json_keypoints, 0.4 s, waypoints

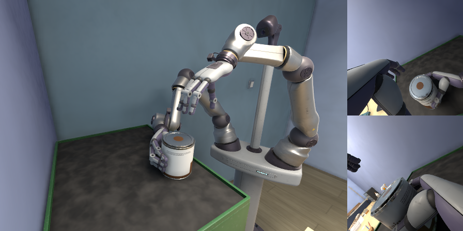R 607 -138 65, 11 97 -23, 99 -11 0, 103, tips 18 -9 137, 28 112 137, 6 109 138, -17 109 134. L 559 -91 223, 7 -12 -99, -98 19 -10, 106, tips 17 20 132, 29 -123 132, 5 -124 133, -18 -124 129. Camera 993 139 343, -76 -58 -29, -61 80 1
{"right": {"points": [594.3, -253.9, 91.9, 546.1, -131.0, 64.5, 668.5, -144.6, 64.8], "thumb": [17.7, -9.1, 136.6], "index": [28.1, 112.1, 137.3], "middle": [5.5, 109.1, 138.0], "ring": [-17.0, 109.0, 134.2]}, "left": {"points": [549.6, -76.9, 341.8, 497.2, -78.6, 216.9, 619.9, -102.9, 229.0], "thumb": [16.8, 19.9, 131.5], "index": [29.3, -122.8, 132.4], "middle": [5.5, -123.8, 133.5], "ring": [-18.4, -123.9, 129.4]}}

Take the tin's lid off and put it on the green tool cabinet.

{"right": {"points": [594.8, -253.4, 80.9, 554.1, -131.2, 53.3, 662.0, -143.5, 53.6], "thumb": [20.5, 22.9, 140.7], "index": [27.1, 92.1, 141.3], "middle": [4.5, 99.5, 138.5], "ring": [-18.0, 106.7, 134.3]}, "left": {"points": [596.8, -120.4, 287.0, 542.3, -123.8, 163.1, 666.3, -141.0, 172.6], "thumb": [16.7, 20.2, 131.4], "index": [29.1, -122.8, 133.1], "middle": [5.5, -124.2, 133.4], "ring": [-18.9, -124.1, 129.6]}}
